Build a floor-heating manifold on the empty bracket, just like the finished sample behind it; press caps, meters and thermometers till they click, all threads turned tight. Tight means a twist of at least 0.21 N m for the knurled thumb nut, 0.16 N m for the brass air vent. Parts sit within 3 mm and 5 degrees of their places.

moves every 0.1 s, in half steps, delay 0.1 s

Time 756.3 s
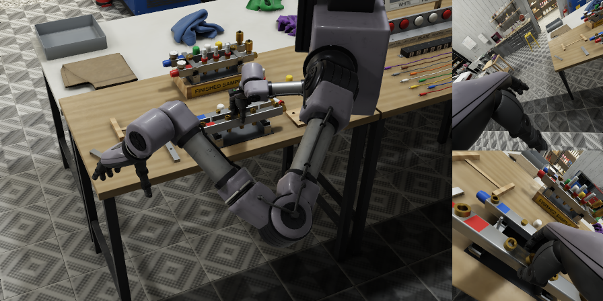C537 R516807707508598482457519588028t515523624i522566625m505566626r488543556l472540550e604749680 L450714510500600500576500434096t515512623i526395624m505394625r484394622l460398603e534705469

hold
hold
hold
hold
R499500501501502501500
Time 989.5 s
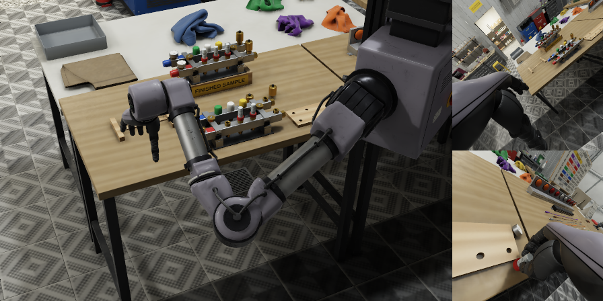C537 R638816747500600499535501594009t515535624i522559625m505558625r489540563l473537558e663741653 L458714546500600500533500406096t515512623i526395624m505394625r484394622l460398603e510705468

R500486500i499492498l500500498
R500476500r500500497l500500498
R500468500r500501497l500500498
R500466500
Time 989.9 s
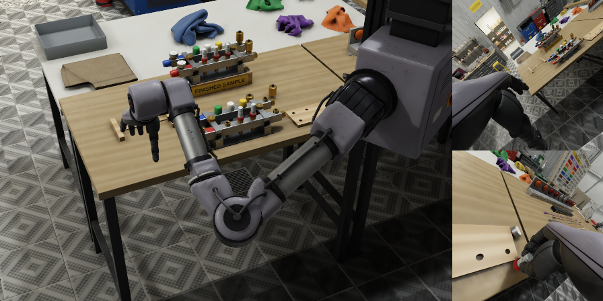C537 R638813746500600499535501594009t515534624i522559625m505558625r489541560l473537555e665740653 L458714546500600500533500406096t515512623i526395624m505394625r484394622l460398603e510705468

R500474500t502514495r500501498l500501498
R500486500
R500494500
Rr500501499l500501499
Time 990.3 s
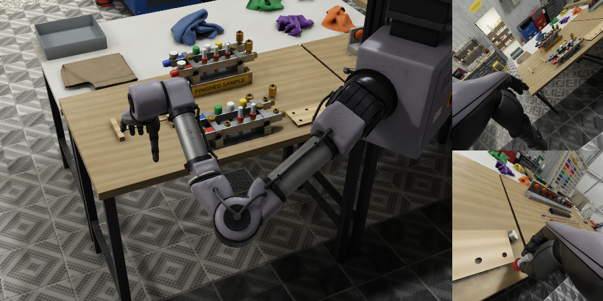C537 R638808746500600499535501594009t515535624i521559625m505558625r488542557l473538553e669738654 L458714546500600500533500406096t515512623i526395624m505394625r484394622l460398603e510705468

hold
hold
Rl500501499 B501501505
B504505518
B507510536
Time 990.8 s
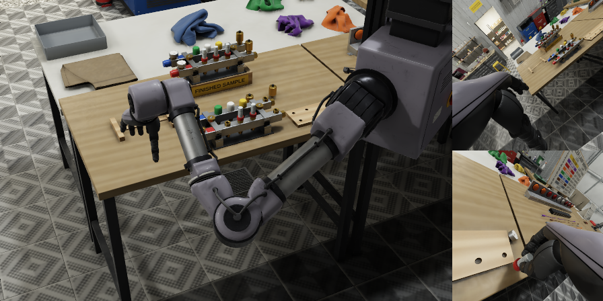C537 R637807747500600499535501594009t515535624i521559625m505558625r488543556l472539551e669738654 L458714545500600500533500406096t515512623i526395624m505394625r484394622l460398603e510705468

B510515552
B512518561
B513518562
B511516555
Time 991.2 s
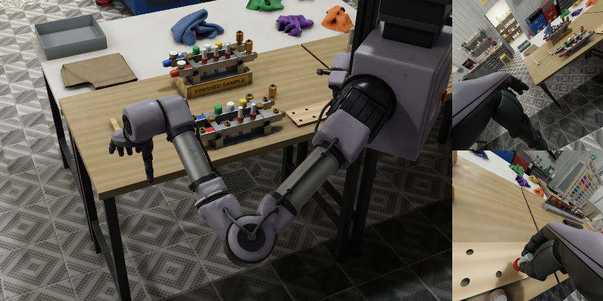C537 R605807746500600499522501598009t515535624i522559625m505558625r488543556l472540551e649738658 L455714522500600500546500411096t515512623i526395624m505394625r484394622l460398603e517705452

B508512542
B504506524
hold
hold
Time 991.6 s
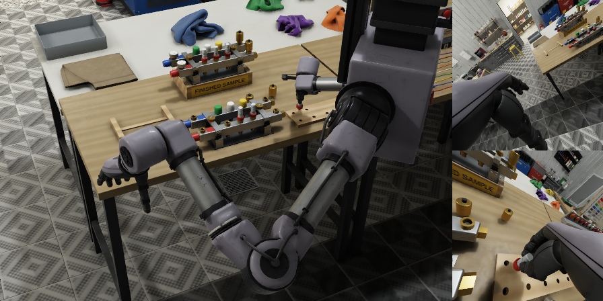C537 R574808740500600499509501600009t515535624i522559625m505558625r488543556l472540551e629738660 L454714499500600500557500418096t515512623i526395624m505394625r484394622l460398603e525705438

hold
hold
hold
hold
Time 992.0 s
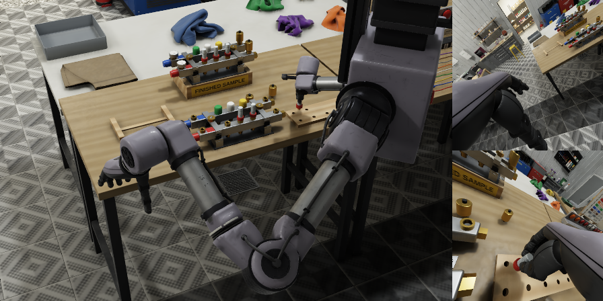C537 R575807741500600499509501600009t515535624i521559625m505558625r488543556l472540551e630738660 L454714500500600500557500418096t515512623i526395624m505394625r484394622l460398603e525705439

R493494496
R484486490500498500500
R466472481500496500500
R449458472500494500500
R432448464500494500500t501515495i499492497
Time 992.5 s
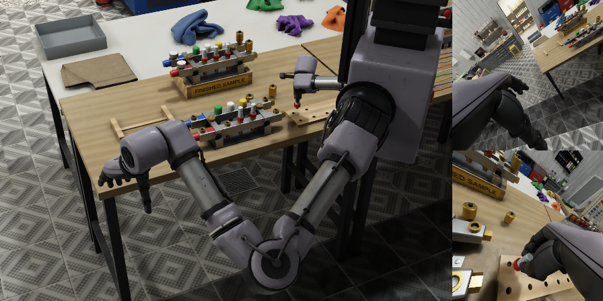C537 R572804739500600499508501600009t515535624i521559625m505558625r488543556l472540551e630738660 L454714500500600500557500418096t515512623i526395624m505394625r484394622l460398603e525705439

R426444458500492500500i499491497
R420444455500492500500t502518494i499490496m500491496
R420444455500492500500t502520493i499489496
R416448454500492500500
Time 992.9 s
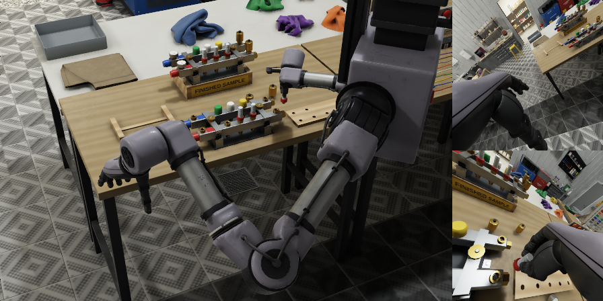C537 R557793730500600500502500600009t515535624i521559625m505558625r488543556l472540551e624741658 L454714500500600500557500418096t515512623i526395624m505394625r484394622l460398603e525705439

R418450453500490500500
R415454453500490500500
R415458453500492500500
R413470451500492500500
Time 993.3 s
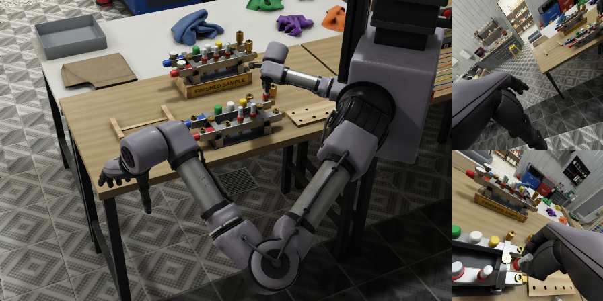C537 R539782720500600500496500600008t515535624i521559625m505558625r488543556l472540551e609746652 L454714500500600500557500418096t515512623i526395624m505394625r484394622l460398603e525705439

R412482450500490500500
R410496448501490499500
R412510450503490500500
R422534457501492501500
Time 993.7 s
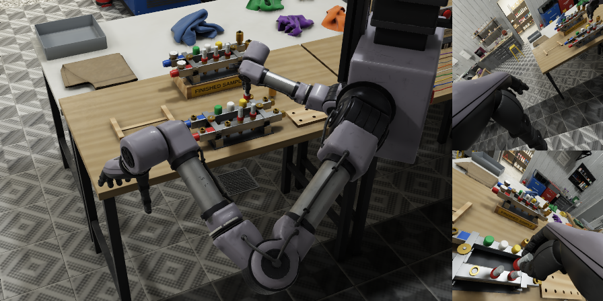C537 R520777710500600501489499599008t515535624i521559625m505558625r488543556l472540551e591748642 L454714500500600500557500418096t515512623i526395624m505394625r484394622l460398603e525705439

R439554465500494500500
R459564476500496500500
R474564483
R487548493501498501500
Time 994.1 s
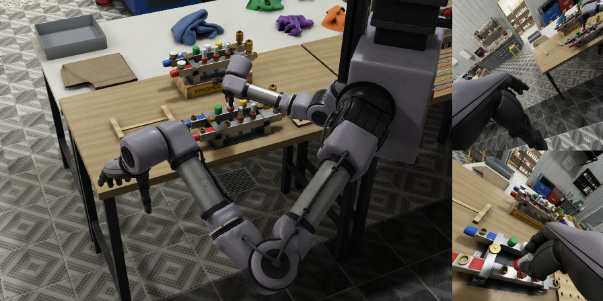C537 R507787702500600501484499599008t515535624i521559625m505558625r488543556l472540551e579747633 L454714499500600500557500418096t515512623i526395624m505394625r484394622l460398603e525705439

R494526497
hold
hold
hold
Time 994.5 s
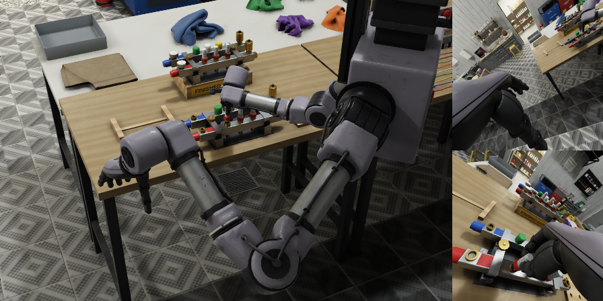C537 R505794701500600502484498599008t514535624i521559625m505558625r488543556l472540551e578747632 L454714500500600500557500418096t515512623i526395624m505394625r484394622l460398603e525705439

hold
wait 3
Rt504519493
hold
hold
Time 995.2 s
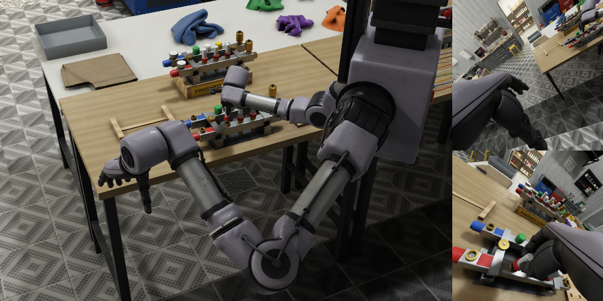C537 R505794701500600502484498599009t515535624i521559625m505558625r488543556l472540551e578748632 L454714499500600500557500418096t515512623i526395624m505394625r484394622l460398603e525705439

R500502500t502513496i499492497m500494498r500501499
R501504499501500501500
R501504499504500501500
R501504499m500494497
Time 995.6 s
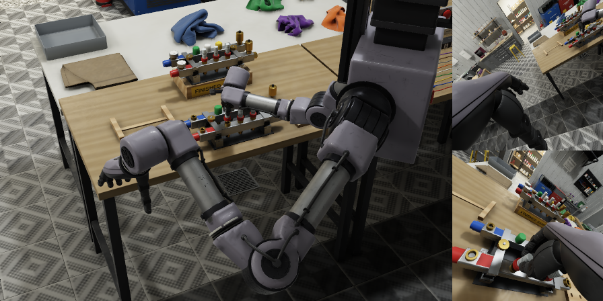C537 R505794701499600503484497599009t516534624i521559625m505558625r488544555l472540551e578748632 L454714500500600500557500418096t515512623i526395624m505394625r484394622l460398603e525705439

R500508500
R500510500
R500512500
R500512500
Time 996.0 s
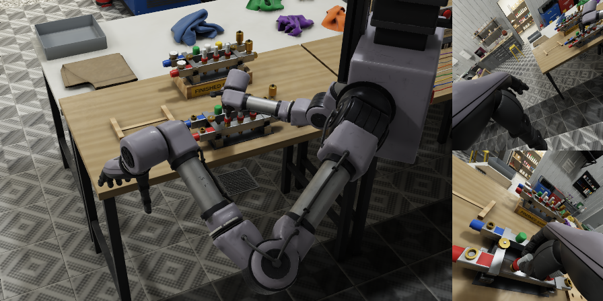C537 R505796701499600504484496599009t516534624i521559625m505557625r488544555l472540551e579748631 L454714500500600500557500418096t515512623i526395624m505394625r484394622l460398603e525705439

R500512500
R500510500
R500512500
R501516499t501516494m500494497r500499500
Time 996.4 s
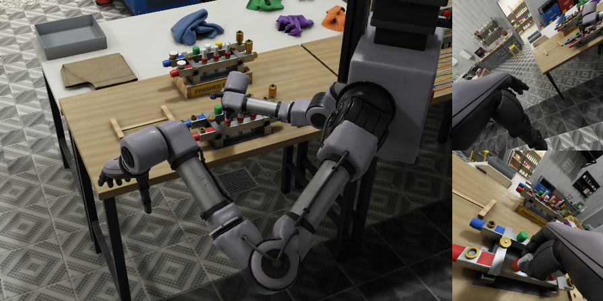C537 R505798701499600504484496599009t516534624i521558625m505557625r488544555l472540551e579748631 L454714500500600500557500418096t515512623i526395624m505394625r484394622l460398603e525705439

R501500499t502520493i499490496m500492497
R503498497m500493497
Rt502519493
hold
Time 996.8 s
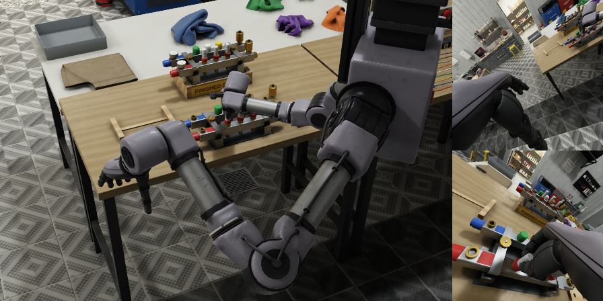C537 R505798701499600504484496599009t515535624i521559625m505558625r488543555l472540551e579748631 L454714500500600500557500418096t515512623i526395624m505394625r484394622l460398603e525705439

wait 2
Rt502522492i499488496m500490496
R501502499t503526489i499486494m500488494
R501506499
R501510499t503526489
R503514497t504530486i499484493m500486493
R507518496t504534483i499483492m500485492
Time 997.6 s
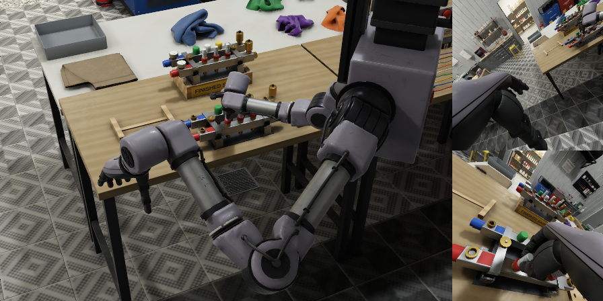C537 R505798701499600504484496599008t515535624i521558625m505557625r488543555l472540551e579748631 L454714500500600500557500418096t515512623i526395624m505394625r484394622l460398603e525705439

R508522494t505537481i498481492m500483491
R507526493t505536481
R507528493
R507532493
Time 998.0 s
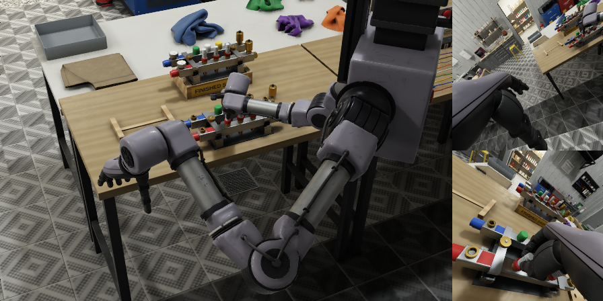C537 R505798701499600505484495599007t515536624i521558625m505557624r488543555l472540551e579748630 L454714500500600500557500418096t515512623i526395624m505394625r484394622l460398603e525705439

R501502499500500500500
hold
hold
hold
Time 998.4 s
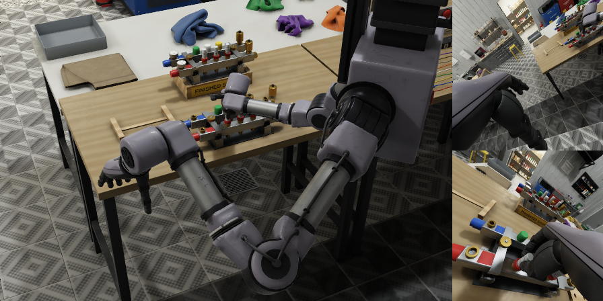C537 R505798701499600505484495599007t515535624i521558625m505557625r488543555l472540551e579749630 L454714499500600500557500418096t515512623i526395624m505394625r484394622l460398603e525705439

hold
hold
R501498499
R501496499
Rm500481489
R501496501
hold
hold
hold
R500500500
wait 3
Rt503523490i499488495m500488494
R503498500t500504499i500498499m500498499
Rt500499500i500501500m500501500
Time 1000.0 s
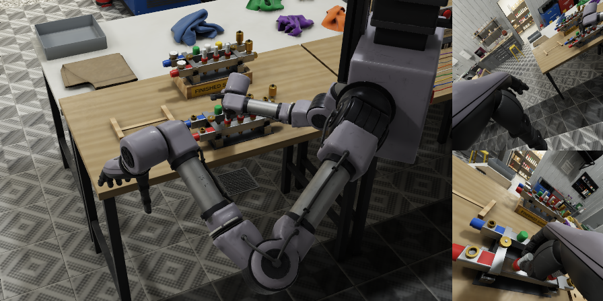C537 R505798701499600505484495599008t515535624i521559625m505558625r488543555l472540551e579748630 L454714500500600500557500418096t515512623i526395624m505394625r484394622l460398603e525705439

hold
Ri500500499m500501500
Rt500500499i500501500
R500500500t500496500i500503500m500504500
Rt500492500i501507500m500508500r500498504l500499503
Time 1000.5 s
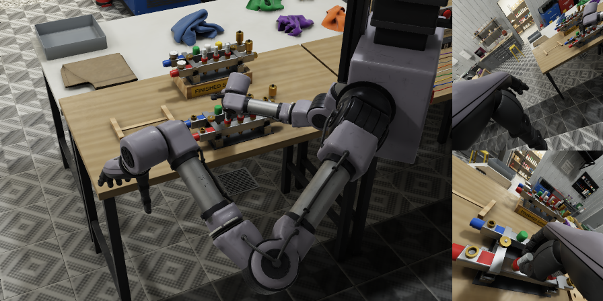C537 R505798701499600505484495599013t515533624i522562625m505560625r488543555l472540551e580749630 L454714499500600500557500418096t515512623i526395624m505394625r484394622l460398603e525705439

Ri501507500m500507500r500497506l500499504
Ri500503500r500498508l500499504
Rt500499501l500499505
Rr500500504
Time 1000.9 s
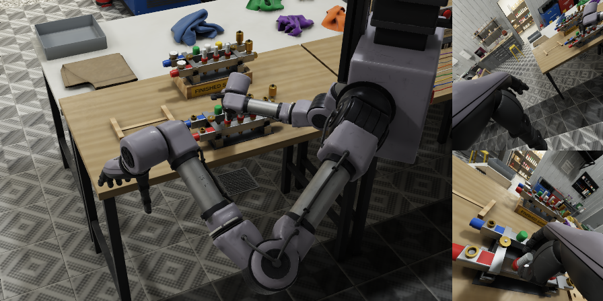C537 R505798701499600505484495599027t515526624i522568625m505568625r489540561l473539555e579749630 L454714500500600500557500418096t515512623i526395624m505394625r484394622l460398603e525705439

Rl500499503
Rr500500502
hold
Rl500500501
R500498500
R500494500
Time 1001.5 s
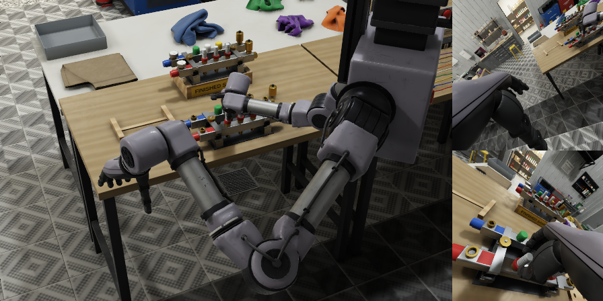C537 R505798701499600505484495599027t515526625i522568625m505568625r489540566l473538559e579748630 L454714500500600500557500418096t515512623i526395624m505394625r484394622l460398603e525705439

R500488500
R500476500
R500462500
R500452500
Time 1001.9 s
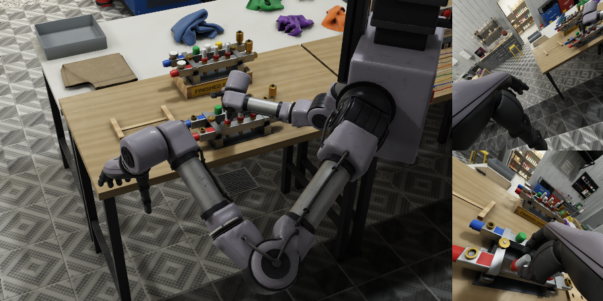C537 R505795701499600505484495599027t515526625i522568625m505568625r489540566l473538560e580749630 L454714499500600500557500418096t515512623i526395624m505394625r484394622l460398603e525705439

R500452500
R500468500
R500482500
hold
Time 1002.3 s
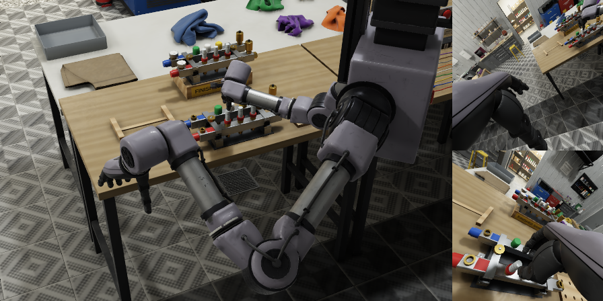C537 R505786701498600505484495599027t515526625i522568625m505568625r489540566l473538560e580748631 L454714500500600500557500418096t515512623i526395624m505394625r484394622l460398603e525705439

hold
hold
B499498497
B494492485
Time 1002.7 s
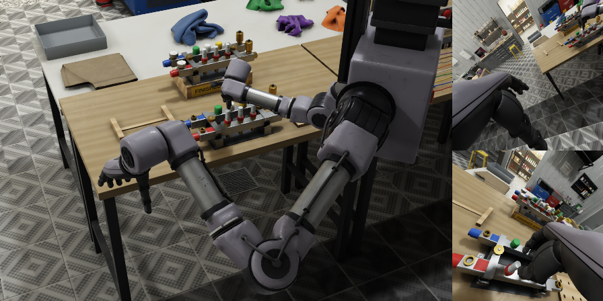C537 R505785701499600505484495599027t515526625i522568625m505568625r489540566l473538560e579748631 L454714499500600500557500418096t515512623i526395624m505394625r484394622l460398603e525705439

B486484468
B479475450
B474470440
B473469438
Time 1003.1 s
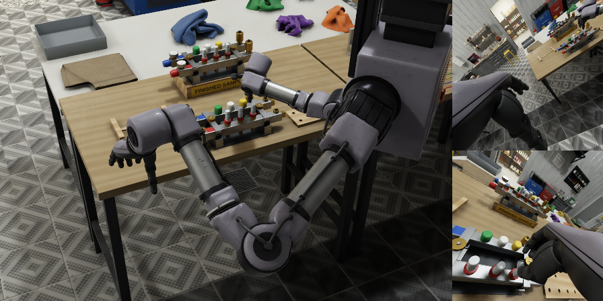C537 R530786715499600505494495600027t515526625i522568625m505568625r489540566l473538560e593748637 L458714520501600500548500412096t515512623i526395624m505394625r484394622l460398603e523705449

B475472444
B481478456
B490488474
hold
